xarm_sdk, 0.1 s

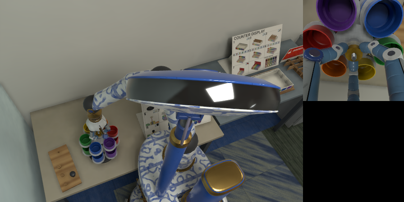R 302 323 199, 0 0 -100, 35 94 0, 23, tips 0 -19 147, 17 9 147, -17 10 146. Base. Camera -292 381 1298, 51 -28 -82, -39 -92 7
arm.set_servo_cartesian([301.7, 323.5, 199.0, -179.9, -0.1, 159.5])
arm.set_gripper_position(137)
arm.move_thumb(0.0, -18.7, 146.8)
arm.move_index(17.2, 9.4, 146.7)
arm.move_middle(-17.4, 10.0, 146.2)
base.move(0.0, 0.0, 0.0)

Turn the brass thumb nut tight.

arm.set_servo_cartesian([302.0, 324.0, 199.7, -179.9, -0.1, 130.5])
arm.set_gripper_position(51)
arm.move_thumb(0.0, -4.5, 140.4)
arm.move_index(-0.4, 0.0, 137.2)
arm.move_middle(-1.9, 1.7, 138.1)
